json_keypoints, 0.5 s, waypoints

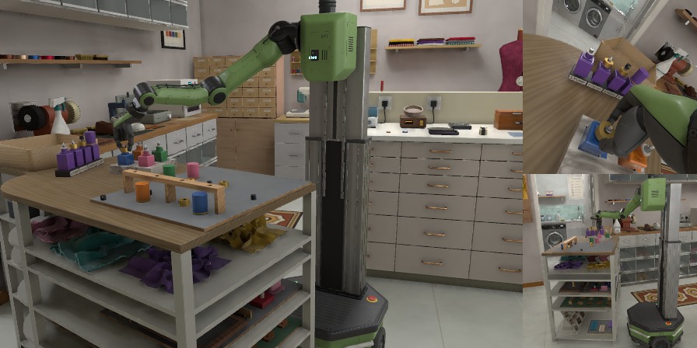R 505 -623 975, 0 0 -100, 0 -100 0, 13, tips 15 27 124, 16 65 125, 7 44 70, -10 42 62. Base. Camera 1714 593 1260, -86 -46 -24, -47 89 -2
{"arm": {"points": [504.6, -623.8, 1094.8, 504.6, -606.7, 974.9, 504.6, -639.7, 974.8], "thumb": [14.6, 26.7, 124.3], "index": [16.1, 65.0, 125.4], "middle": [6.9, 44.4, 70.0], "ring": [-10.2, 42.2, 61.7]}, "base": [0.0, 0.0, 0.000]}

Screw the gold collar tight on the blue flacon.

{"arm": {"points": [504.8, -623.8, 1094.9, 504.7, -604.0, 975.0, 504.7, -642.4, 974.9], "thumb": [3.7, 24.1, 124.4], "index": [25.1, 67.9, 125.3], "middle": [6.9, 44.3, 70.0], "ring": [-10.2, 42.2, 61.0]}}
